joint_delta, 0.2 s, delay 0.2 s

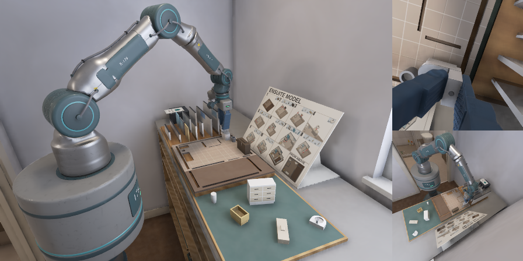R joints -37 52 83 1 44 24, 546 392 94, 2 2 -100, -21 98 2, 14. Torso joints 233. Base. Camera 345 -672 562, 6 91 -41, 99 -9 -7

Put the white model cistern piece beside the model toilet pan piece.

R500506498500496500494
